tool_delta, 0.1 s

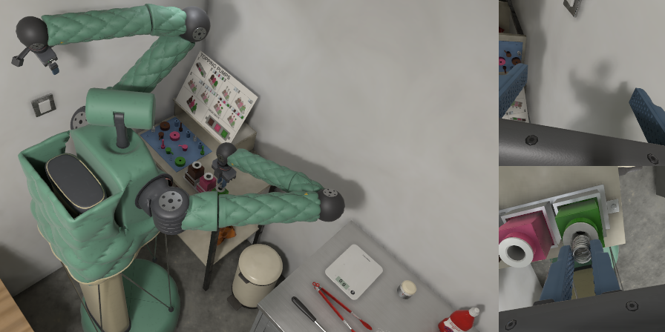R 106 1554 1182, 0 100 0, 69 0 -72, 19. L -548 964 1192, -19 83 53, -68 -50 54, 110. Base. Camera 1713, 11 76 64, 99 -15 0

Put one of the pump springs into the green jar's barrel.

R498499506500500500497 L500500500500500500500 B500500500
